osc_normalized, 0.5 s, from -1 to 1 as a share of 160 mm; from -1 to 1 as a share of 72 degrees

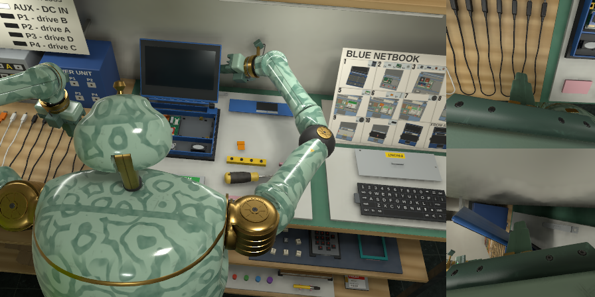R 709 -116 967, 32 83 -46, 35 -56 -75, 0. L 406 268 968, 6 -1 -100, -17 -99 0, 0. Base. Camera -261 -186 1842, 60 2 -80, 8 -100 3

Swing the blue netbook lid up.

[-0.274, -0.004, 0.182, 0.003, 0.046, 0.025, 1.00, 0.000, 0.000, 0.000, 0.000, 0.000, 0.000, 1.00, 0.000, 0.000, 0.000]
